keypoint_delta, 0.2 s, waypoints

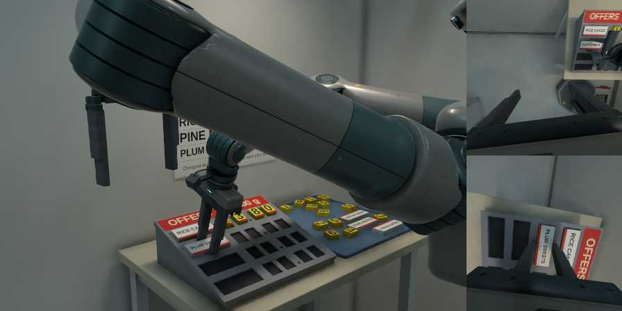R -68 422 1010, -20 95 24, -59 -31 75, 42. L -163 174 739, 0 100 0, 68 0 73, 128. Base. Camera 510, 0 20 98, 100 2 0

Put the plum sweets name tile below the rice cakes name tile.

R499501500508504490494496509 L500500500500500501500500501
